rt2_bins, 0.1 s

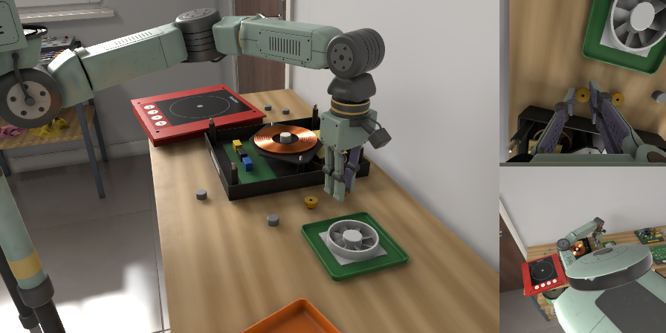R 579 -467 34, 0 0 -100, -97 26 0, 22. Base. Camera 15 -794 441, 61 62 -50, 70 -72 -3

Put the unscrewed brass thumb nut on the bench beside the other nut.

0 128 128 126 129 128 111 228 128 128 128
